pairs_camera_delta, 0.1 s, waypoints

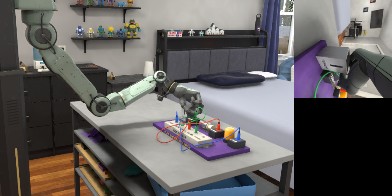R 248 79 1603, 33 79 -52, 91 -12 40, 0, tips 23 43 129, 25 66 131, 8 55 75, -14 52 67. Base. Camera 536, 2 -97 -24

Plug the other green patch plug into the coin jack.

position x=+0 y=+5 z=+1 rotation rx=-0.4 ry=+0.3 rz=+0.6 grip=+1 thumb thumb_x=+1 thumb_y=+7 thumb_z=-3 index index_x=+1 index_y=-7 index_z=-4 middle middle_x=+0 middle_y=+0 middle_z=+0 ring ring_x=+0 ring_y=+0 ring_z=+0 | base forward=+0 left=+0 turn_left=+0.0
